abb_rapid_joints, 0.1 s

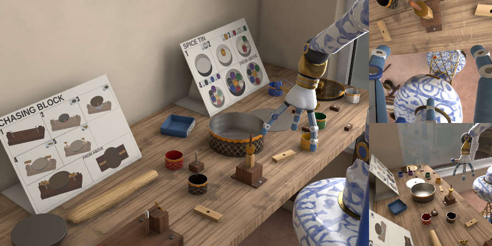R joints 12 -4 4 135 20 52 92, 341 28 193, 1 26 -97, -37 -90 -25, 142, tips 0 -82 147, 71 41 147, -71 41 147. Torso joints 522. Base. Camera -612 959 941, 75 -45 -48, -52 -85 -1
MoveAbsJ [12.0,-4.2,4.2,135.1,19.5,52.1,91.5], vmax, fine, tool0;
g_MoveTo 142.1;
Set_thumb [0.0,-81.9,146.6];
Set_index [70.8,40.8,146.7];
Set_middle [-70.8,40.8,146.7];
Set_torso [522.1];
Set_base [0.0,0.0,0.0];

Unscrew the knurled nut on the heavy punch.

MoveAbsJ [2.9,-4.6,1.3,134.0,13.6,47.1,112.6], vmax, fine, tool0;
Set_thumb [0.0,-81.8,146.7];
Set_index [70.7,40.8,146.8];
Set_middle [-70.7,40.8,146.8];
